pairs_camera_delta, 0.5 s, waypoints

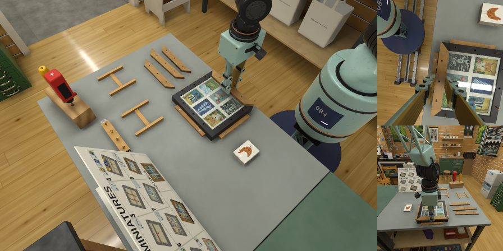R 161 -156 912, -1 51 86, -78 54 -33, 27. Base. Camera 1583, 1 -51 -86

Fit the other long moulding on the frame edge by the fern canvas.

position x=-2 y=-3 z=-5 rotation rx=-0.1 ry=-0.1 rz=+0.1 grip=+15 | base forward=+0 left=+0 turn_left=+0.0
